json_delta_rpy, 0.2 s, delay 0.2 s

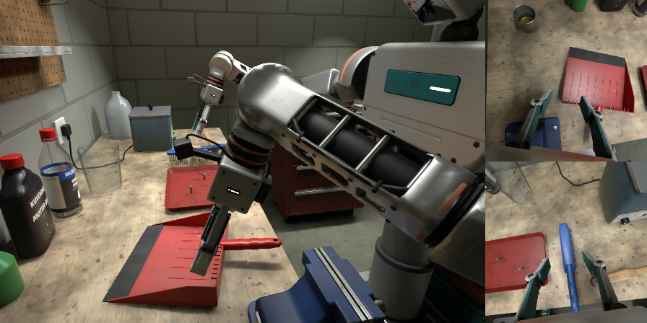R 606 -521 143, 40 3 -92, 5 -100 -1, 76. L 637 187 130, 34 -14 -93, -29 -96 3, 65. Camera 659 577 440, -19 -91 -37, -98 21 0

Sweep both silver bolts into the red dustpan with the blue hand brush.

{}
